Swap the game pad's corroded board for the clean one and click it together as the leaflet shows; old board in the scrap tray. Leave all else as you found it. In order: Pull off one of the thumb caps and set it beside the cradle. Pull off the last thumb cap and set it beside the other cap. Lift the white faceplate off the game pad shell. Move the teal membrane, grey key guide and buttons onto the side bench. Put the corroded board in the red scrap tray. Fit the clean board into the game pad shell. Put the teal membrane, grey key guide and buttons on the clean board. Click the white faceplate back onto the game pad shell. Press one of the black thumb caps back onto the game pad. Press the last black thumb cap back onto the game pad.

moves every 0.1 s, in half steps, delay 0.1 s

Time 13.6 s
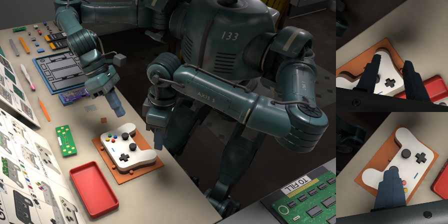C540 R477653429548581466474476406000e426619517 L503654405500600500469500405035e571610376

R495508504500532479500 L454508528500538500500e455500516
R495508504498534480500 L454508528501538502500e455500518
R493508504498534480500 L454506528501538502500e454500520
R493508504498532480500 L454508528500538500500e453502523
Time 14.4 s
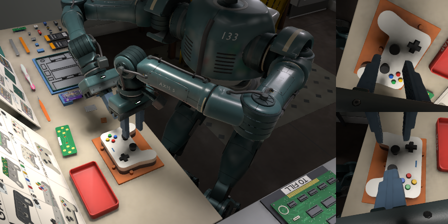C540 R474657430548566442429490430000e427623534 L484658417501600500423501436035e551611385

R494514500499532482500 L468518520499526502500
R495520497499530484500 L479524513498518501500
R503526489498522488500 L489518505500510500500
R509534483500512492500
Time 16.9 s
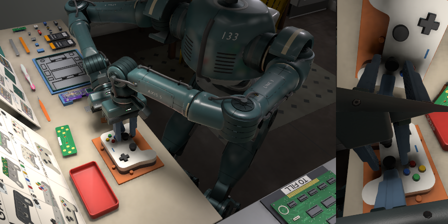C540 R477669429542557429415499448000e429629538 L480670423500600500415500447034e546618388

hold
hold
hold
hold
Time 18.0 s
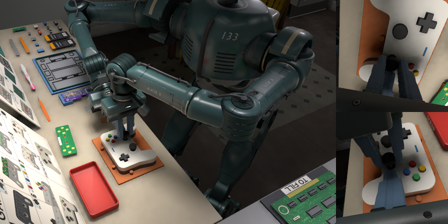C540 R477669429542557429415499448000e429629538 L480667424501600500415500447020e546616389

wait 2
L499500498
L499498496
L504486478e510484493
R499514502e498494494 L510478455
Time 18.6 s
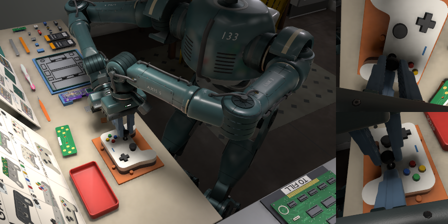C540 R477669429542557429415499448000e429629538 L481665422501600499415500447020e546615388

R501502502 L517484424
R501490502 L522498401
R500478500 L527506388500500500500
R501472498 L530508391
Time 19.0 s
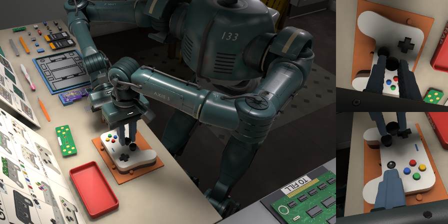C540 R477668429542558430415500448000e429627538 L484664406501600500415501447020e556614382

R508482485 L526518398
R517492472 L522532412
R522500462 L513550446
R523502464 L506562479
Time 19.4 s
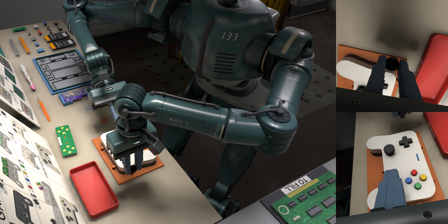C540 R479665425542558431415500448000e427627532 L490668387501600500415501447020e564618378

R517506472 L501554498e502518499
R509510483 L501534502
R506508492 L499514502
hold
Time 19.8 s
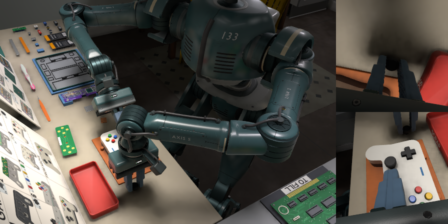C540 R482666420542558430415500448000e427629526 L490678386501600500415500447020e564621378

hold
hold
L500502500500500500514
hold
hold
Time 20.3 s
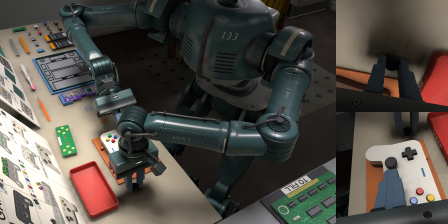C540 R482666420542558430415500448000e427629526 L490678386501600500415500447025e564621378

hold
hold
hold
R500506500 L499472498
R500510500 L501444502
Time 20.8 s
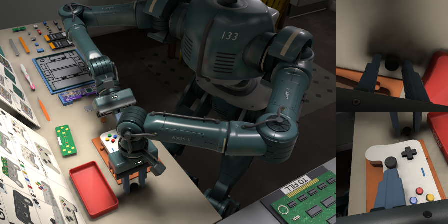C540 R482667420542558430415500448000e427629526 L490676386501600500415501447034e564620378

R500512500 L498424515
R500512500 L495428533
R498512499 L492450563
R498512499 L489478589
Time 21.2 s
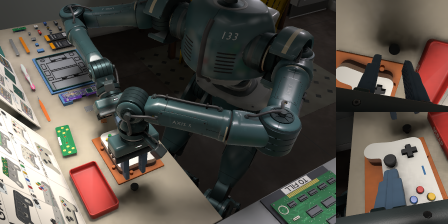C540 R482669420542558430415500448000e427630526 L489662392500600500415500447034e562614379

R500512500 L489496602e467494516
R501516502502500501500 L490500597e464492519
L492512571
L496524541
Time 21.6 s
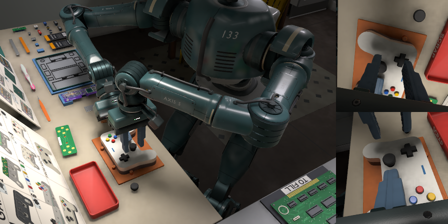C540 R483669420542557430415499448000e427630526 L487663411501600499415500447034e555613382

L496520516
hold
hold
hold
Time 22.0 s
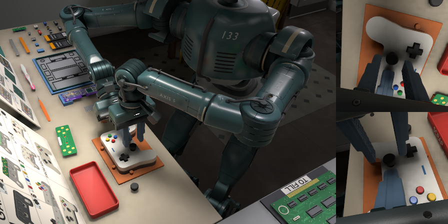C540 R483669420542557430415499448000e427630526 L487665413501600499415500447034e554615383

L499510498
L499520498
L499524498
L499520498
L499512498
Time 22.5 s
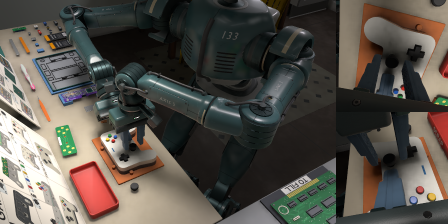C540 R483669420542557430415499448000e427630526 L487669413501600499415500447034e554617383

hold
hold
L500502500500500500467
hold
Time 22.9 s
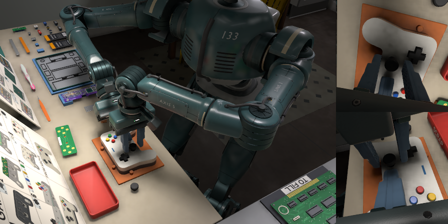C540 R483669420542557430415499448000e427630526 L487670413501600499415500447028e554617383

hold
hold
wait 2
L499494498
L499488498
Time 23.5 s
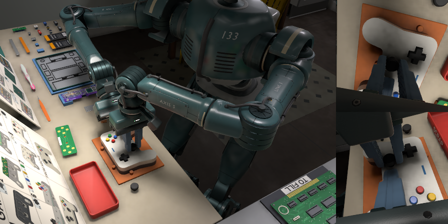C540 R483669420542557430415499448000e427630526 L487670413501600499415500447020e554617383

L500482500
L500486500
L498490501
L498496499
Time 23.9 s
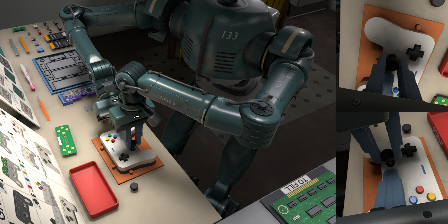C540 R483669420542557430415499448000e427630526 L487666413501600499415500447020e554616383

hold
hold
L511488482
R499514502 L524478461
R498502501 L541486435
